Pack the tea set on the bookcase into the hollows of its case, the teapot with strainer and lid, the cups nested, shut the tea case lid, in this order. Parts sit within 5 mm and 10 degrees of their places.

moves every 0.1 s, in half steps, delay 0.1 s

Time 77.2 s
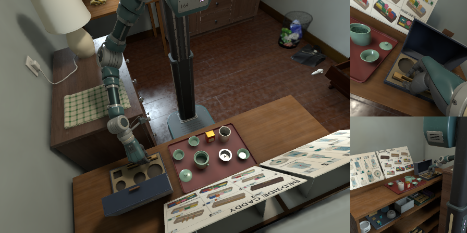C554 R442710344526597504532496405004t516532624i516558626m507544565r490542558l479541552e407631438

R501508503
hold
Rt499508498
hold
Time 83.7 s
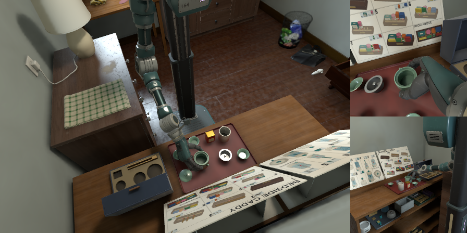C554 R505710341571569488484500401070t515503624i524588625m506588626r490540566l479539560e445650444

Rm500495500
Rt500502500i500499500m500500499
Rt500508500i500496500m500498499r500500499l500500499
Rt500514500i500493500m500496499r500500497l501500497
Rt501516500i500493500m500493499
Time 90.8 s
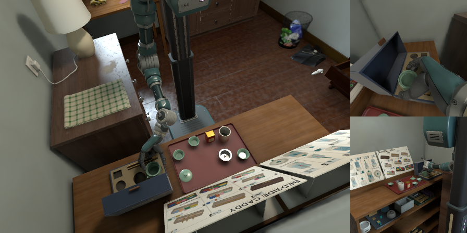C554 R453701333516570430403499477076t515501624i524592626m506592626r490540563l479539557e448651451

hold
Rt500499500i499502500m500495499r500500501
Rt500494500i496507500m499477491
Rt500490500i493511499m499457470r500500501l500500501
Rt500489499i493510498m500460455r500500502
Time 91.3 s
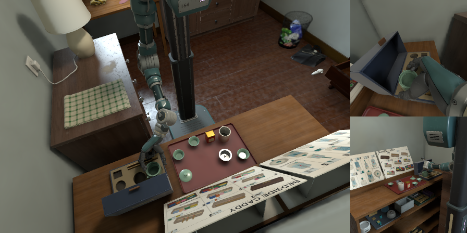C554 R453701333516570430403499477074t515497625i521598626m505575620r490540564l478539558e448651451

Rt500493498l501500501
Ri498502499l501500501
Rm500498493
Rt500499500m500500495
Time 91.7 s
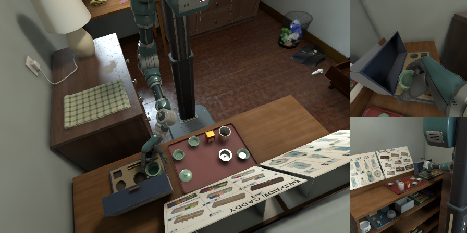C554 R453701333516570430403499477070t515489623i516604624m506543579r490540566l479539559e448651451

R501496503t500505502i500498501
R513488504501494503500t500514502i500493501e483498498
R530480508503486504500t500516501i499488501e466494497
R555480511505480503500i500488500e472494498
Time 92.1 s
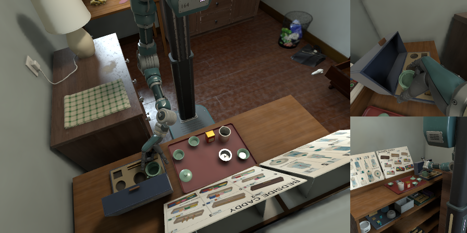C554 R455700333517570431403498474058t515497625i516598626m506543574r490540566l479539559e445650451

R574486516507476504500t500508499i500489499e491498500
R589490519509474504500t500511500i500489500e506502501
R593494519508474506500t500514500i500488500e510502498
R591496518506474505500t500512500i500487500e512502495
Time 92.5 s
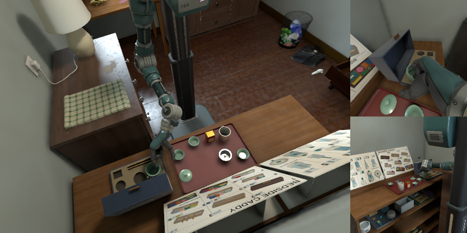C554 R470697336526574439409497458037t515511624i515583625m506544574r490540566l479539559e445650451

R591498518507474504500t500509500i500488500e503498484
R591498518507474504500t500508500i500488500e496496476
R590498517506476505500t500508500i500489500e502498474
R590500517506476505500t500510500i500495500
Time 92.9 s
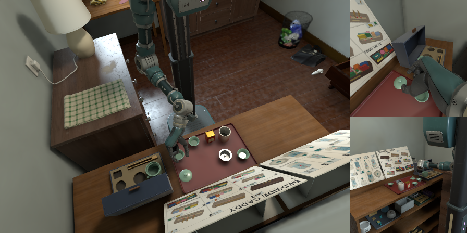C554 R489697340534578447418497443017t515523625i515568626m506543574r490540566l479539559e446650447

R591500518507474504500t500504500i500496500e517500475
R593500519509474504500t500504500e508494461
R590500517509474504500t500504498i500493498e512494461
R590502515507474504500t500501500i500499500e518494462
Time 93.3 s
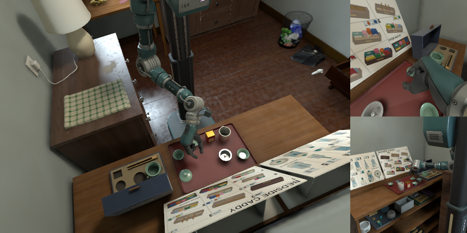C554 R505697343539581457428497431009t515530625i516563626m506543574r490540566l479539559e448650443

R591506518507474504500t500504499i500496499e519492456
R587514518507474504500t501510497i502490497m500500497r500500497l500500498e525492459
R581524517509476504500t500500501i500502500m501500500r500499500l500500501e534494467
R560532514507480504500m500500501r500500501l500500501
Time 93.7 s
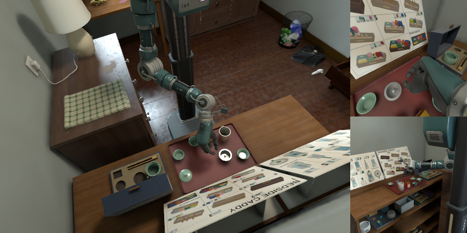C554 R523699346543585468442499419000t515535623i516556624m506543573r490540565l479539559e452648435

R534536508503486504500t499494502l500500501
R512528503
R504512502500498500500
hold
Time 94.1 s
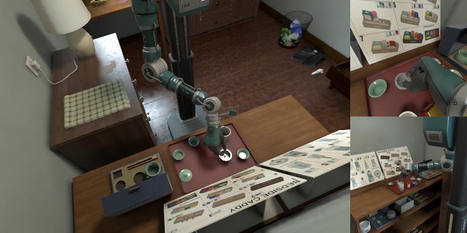C554 R532706348544587475450500413006t515532625i516561625m506544574r490540566l479539560e458648432

hold
R505510498
R510522494502498501500
R510526494
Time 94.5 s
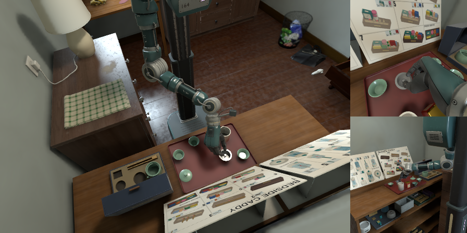C554 R532707348544586476451501413006t515532624i516561625m506544574r490540566l479539560e459648431

R508522497
hold
R501504503
hold
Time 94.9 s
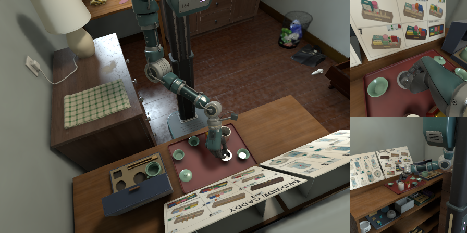C554 R534711347544587477451501413004t515533624i516561625m506544574r490540566l479539560e461648431

Ri499502501
R501502503t500502500i499500501
R501506503t500505500i500497501
R499510502i501496500
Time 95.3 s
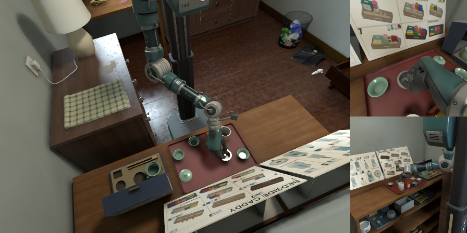C554 R534711347544587477451501413001t516535624i516559626m506544574r490540566l479539560e461648431

R499508502t500499500i501495500
Rt499502499i500497499r500500499
Rt499507498i500493498m500500497r500500497l500500498
Rl501500497
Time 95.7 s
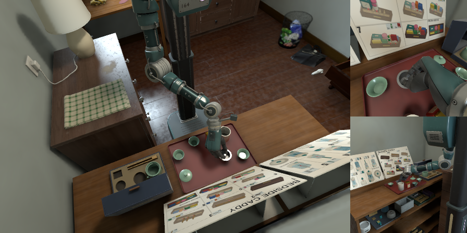C554 R534712347544587477451501413000t516535624i516557626m506544574r490540565l479539559e461648430

Ri501494498m500500497r500500497
Rt499507498m500500497r500500497l501500497
R501498503m500500497r500500497
R501478503
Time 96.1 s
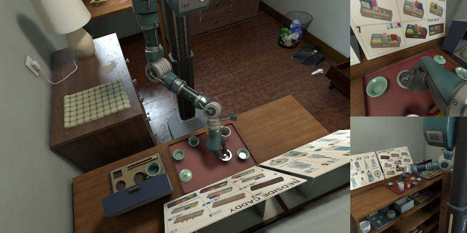C554 R534712347544587477451501413000t516536624i516557626m506544570r490540562l479539556e461648430

R501450503500502500500m500500497r500500497l500500498e481500498
R496416500498504499500t500505498i501496498m500500497r500501498l500501498e473498496
R483402498500506500500t500504499i501497499l500501499e469498496
R450414493500510500500r499501500e457496501
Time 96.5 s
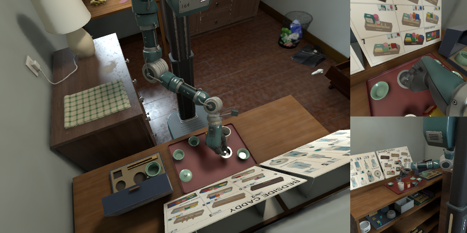C554 R532698347544587476449501414000t515536624i516558625m506544567r491541559l479540553e456648430

R418438487500516500500t500504499i500496499m500500501r499501501l500500501e444496506
R392464483500518500500t500505498i500494498e434494508
R386480482500518500500t501506498m501500500r500501500e433492510
R385490480499520502500m500500499l500500499e437490511
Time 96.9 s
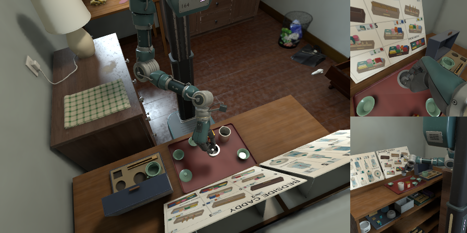C554 R512689343541587471440502420000t515536624i516558626m506544567r490541560l478540554e444646432

R387496481499520502500t501504499i501495499e441488511
R386498482500520500500t500504499m500500501l501500500e441486511
R384498482500520500500r500500501e441484511
R384498482499520502500e446482511
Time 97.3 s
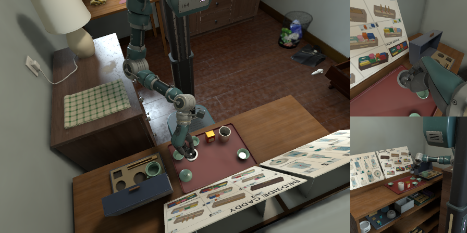C554 R488689338536587466429502430000t515536624i516558626m507544567r490542560l479540554e432644434

R385500480499520502500e449482509
R385502480499520502500e452480508
R387506481500520500500e456480508
R392514483500520500500e463482507
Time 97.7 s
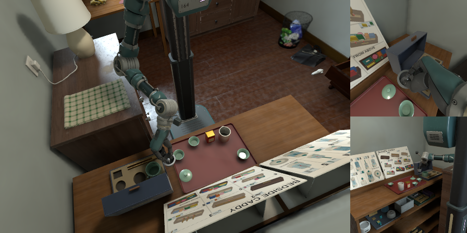C554 R464690334530587461420501440000t515536624i516558626m507544568r490542560l479540554e422640436

R403524484499518502500
R434534490499514502500
R466538497500508500500
R492526503500504500500
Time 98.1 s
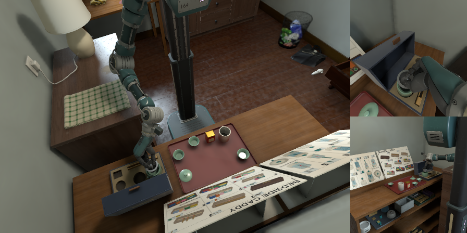C554 R450696331527587458414501448000t515536624i516558626m507544568r490542560l479540554e420639437

hold
hold
R501500503
hold
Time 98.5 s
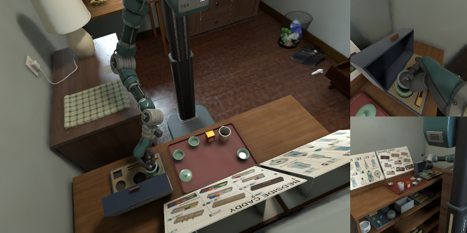C554 R449698331526587458414501449000t515536624i516558626m507544568r490542560l479540554e420639437

R502504501
R502506501501500498500
R501510503t501505499l500500501
R501510503
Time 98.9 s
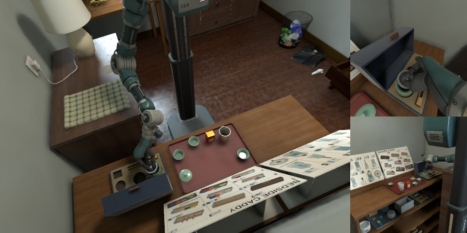C554 R449699331527587458414502449000t515535624i516558626m507544568r490542560l479540554e421640437

R501510503
R501510503
R501510503
R501510503
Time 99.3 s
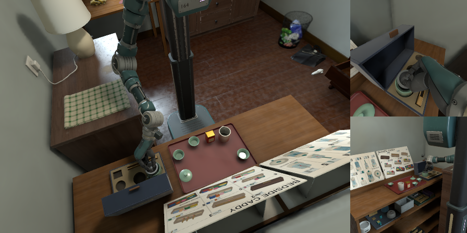C554 R449702331527587458414502449000t516536624i516558626m507544568r490542560l479540555e422640437

R501510503
R501510503
R502510501
R502512501
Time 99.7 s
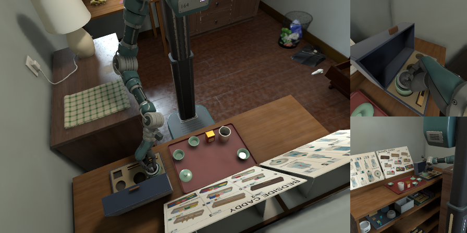C554 R449704331527587458414502449000t516535624i516557626m507544568r490542560l479540555e423641437

R501512503
R501512503
R499510502
R499510502
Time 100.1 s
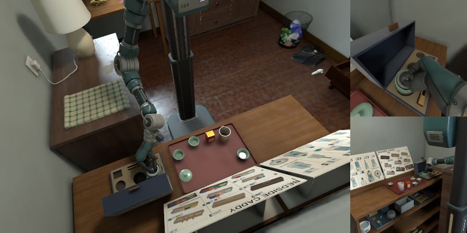C554 R450707331527587458414502449000t516535625i516557626m507544568r490542560l479540555e424641437

R499508502
hold
hold
R501498503
hold
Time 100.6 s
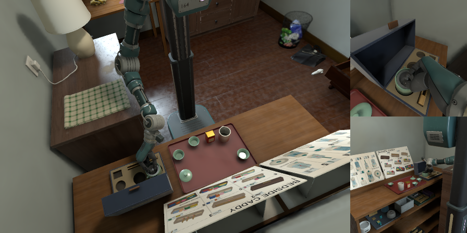C554 R449707331527587458414502449000t516535625i516557626m507544568r490542560l479540555e425641437

hold
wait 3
Rt500503499i500498499
R501496503t500501500i500499500
R501494503t500499500i500501500
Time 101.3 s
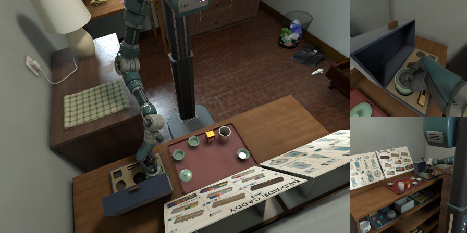C554 R449707331527587458414502449000t516535625i516558626m507544568r490542560l479540555e425641437

Rt500498500i500502500
R502494501t500497500i500502500
R502492501t500497500i499503500
Rt500497500
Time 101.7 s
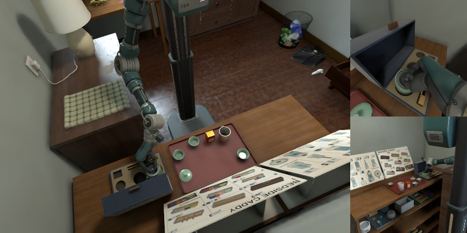C554 R449706331527587458414502449004t516533625i516560626m507544568r490542560l479540555e424641437

R503494504i500503500m500500501r500500501
R513490504498498499500t501500500i500502500l500500501
R530484503494496495500t500501500
R557486501488492492500t500501500m500500501
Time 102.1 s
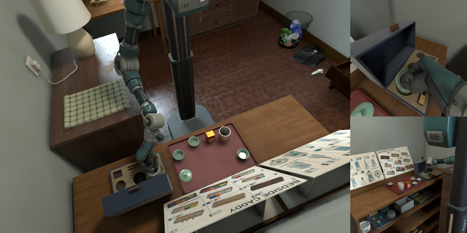C554 R452704331528586457415502448005t516533624i516562626m507544569r490542561l478540556e424642438

R580494501483488489500
R597500503481486489500t500498500r500499501e539518508
R603506503482486487500t500495501e543518508
R598512501482488487500m500500501r500499501l500500501e548518506
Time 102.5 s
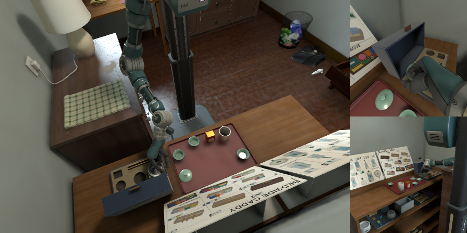C554 R470704331538578450420502440006t516532624i516562626m507544569r490541562l478540556e432645440

R584516501484488488500t499500500i500499500m500500502r500500502l501499502
R557522501486492491500m499499503r500500502l501499503
R532526502491494496500m499499503r500500502
R514520503m500500502r500500502
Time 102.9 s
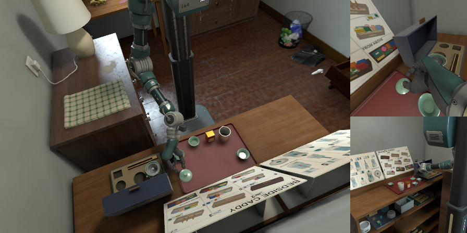C554 R483708330546570446424501436005t515532624i516562626m506543572r490541564l479539559e440648441

Rm500500502l500500501
Rr500499501
Rm500500501
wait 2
R499498502
hold
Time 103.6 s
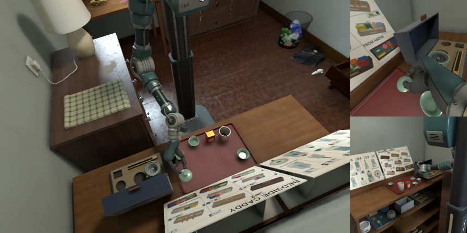C554 R483709330547570446424501435005t515532624i516561626m506543574r490540566l479539560e441648441

R499498502
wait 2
R504504497498500499500t500495500i499505499
R508512493
R512518490
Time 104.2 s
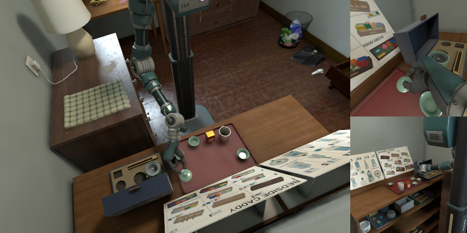C554 R483709329547570446424501435008t515530624i515563625m506543574r490540566l479539560e442648440

R513520491
R511522492498500499500
R507522495
R504516500
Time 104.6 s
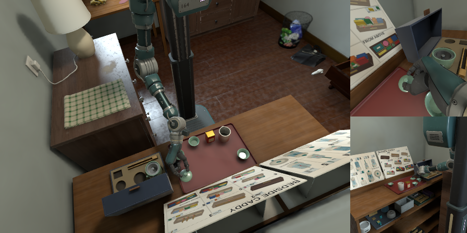C554 R485714327547569445424501435012t515527624i515566625m506543574r490540566l479539560e447649437

hold
hold
hold
Rt500505500i500497500
hold
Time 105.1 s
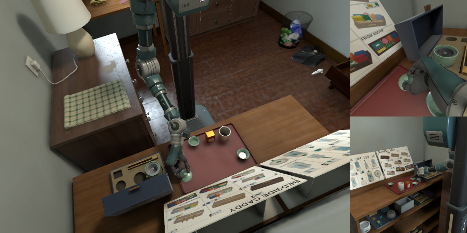C554 R486715327547569445424501435012t515527624i515566625m506543574r490540566l479539560e448649437

Rt500505500
Rt500504500i500497500
Rt500504500
Rt500504500i500497500
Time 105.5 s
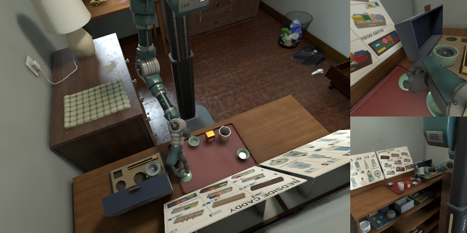C554 R486715327547569445424501435005t515533624i515563625m506543574r490540566l479539560e448649437

Rt500499500i500499500
Rt500503499i500497499m500500499r500500499l500500499
Rm500500497r500500497l500500498
Rt501505499i501497499l501500497
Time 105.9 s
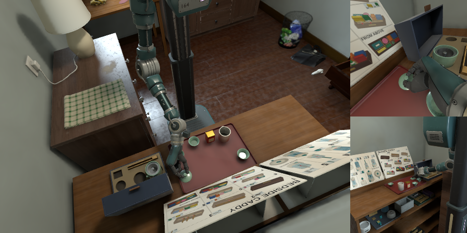C554 R486715327547569445424501435003t515534624i515562625m506543574r490540565l479539559e448649437

R502498501m500500497r500500497
Rm500500497r500501498l500501498
Rt500503499i500496499m500500497
Rr500501498l500501499
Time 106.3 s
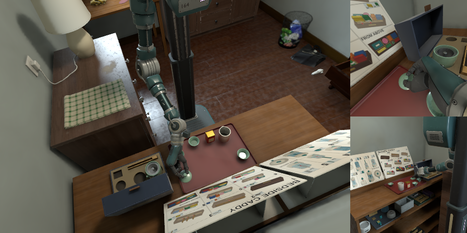C554 R486715327547569445424501435003t515535624i516562625m507544570r490540562l479540556e448649437

hold
R503498504
hold
hold
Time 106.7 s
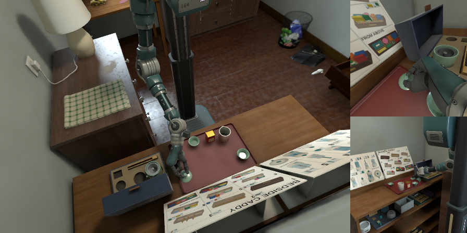C554 R486715327547569445424501435003t515535624i515561625m507544569r490541561l479540555e448649437

hold
R501474503
R499446502e466496506
R493418505500502500500e453494510
R483408512500506500500e450492516
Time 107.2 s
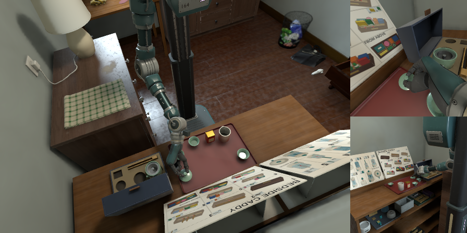C554 R486709327547569445424501435003t515535624i515561625m507544569r490541561l479540555e443648439

R456422527500512500500e448494533
R427448540500518500500e447494545
R403474544500524500500e450492551
R395488533498526499500e461490543
